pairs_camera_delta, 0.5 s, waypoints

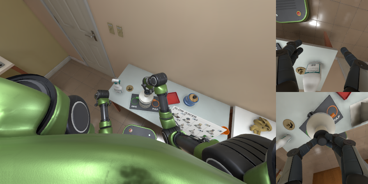R 76 -8 757, 3 47 88, 72 60 -35, 19, tips 0 -20 145, 12 16 146, -12 16 147. L -323 94 888, 0 44 90, -93 -33 16, 103, tips 0 60 146, 12 -60 147, -12 -60 147. Base. Camera 964, 0 -44 -90

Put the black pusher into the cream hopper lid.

R: position x=+1 y=+0 z=+0 rotation rx=+0.5 ry=+0.0 rz=+0.0 grip=+17 thumb thumb_x=+0 thumb_y=-8 thumb_z=+0 index index_x=+0 index_y=+9 index_z=+0 middle middle_x=+0 middle_y=+10 middle_z=+0 | L: position x=+0 y=+0 z=+0 grip=+1 thumb thumb_x=+0 thumb_y=+0 thumb_z=+0 index index_x=+0 index_y=+0 index_z=+0 middle middle_x=+0 middle_y=-1 middle_z=+0 | base forward=+0 left=-1 turn_left=+0.0
